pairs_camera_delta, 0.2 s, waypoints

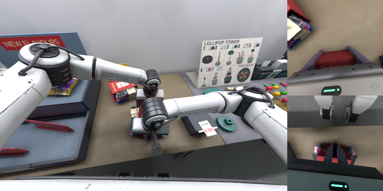R 26 201 465, 0 61 79, -100 -3 2, 16. L 32 79 596, 0 56 83, 100 2 -2, 109. Base. Camera 1281, 0 -65 -76

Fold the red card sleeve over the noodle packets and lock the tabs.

R: position x=+0 y=+1 z=+3 rotation rx=+0.3 ry=+0.0 rz=+0.1 grip=-1 | L: position x=+0 y=+0 z=+0 rotation rx=+0.2 ry=+0.1 rz=+0.0 grip=-4
